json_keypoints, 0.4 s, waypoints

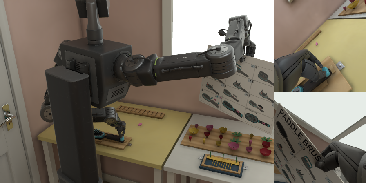R 559 -402 1328, 0 0 -100, 100 0 0, 0, tips 12 30 105, 16 42 105, 4 41 103, -11 38 102, -23 41 92. L 281 126 855, 1 0 -100, -94 -33 -1, 4, tips 13 -27 104, 13 -52 105, 5 -36 62, -8 -34 55, -18 -33 49. Base. Camera -708 -958 1758, 66 64 -40, 68 -73 -4
{"right": {"points": [558.8, -401.9, 1447.5, 549.2, -402.2, 1327.5, 569.2, -402.2, 1327.6], "thumb": [12.1, 30.2, 104.6], "index": [16.1, 41.9, 105.3], "middle": [3.7, 41.2, 102.6], "ring": [-10.9, 37.9, 101.9], "little": [-23.4, 41.3, 91.6]}, "left": {"points": [280.6, 125.9, 974.6, 270.1, 122.0, 854.5, 292.5, 130.0, 854.7], "thumb": [12.8, -27.5, 104.3], "index": [12.9, -51.6, 105.2], "middle": [5.4, -36.2, 61.7], "ring": [-8.3, -33.6, 54.7], "little": [-17.8, -32.7, 49.3]}, "base": [0.0, 0.0, 0.000]}

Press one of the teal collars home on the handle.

{"right": {"points": [557.7, -402.1, 1448.4, 548.2, -402.5, 1328.4, 568.2, -402.5, 1328.5], "thumb": [12.0, 45.3, 98.5], "index": [16.3, 32.2, 101.7], "middle": [3.8, 39.8, 101.8], "ring": [-10.3, 35.4, 100.9], "little": [-23.3, 41.2, 91.5]}, "left": {"points": [279.7, 125.2, 997.4, 267.9, 120.8, 877.4, 293.3, 129.9, 877.5], "thumb": [12.8, -25.8, 104.5], "index": [12.5, -53.0, 105.3], "middle": [5.4, -36.2, 62.3], "ring": [-8.3, -33.6, 55.4], "little": [-17.8, -32.7, 50.0]}, "base": [0.0, 0.2, 0.000]}
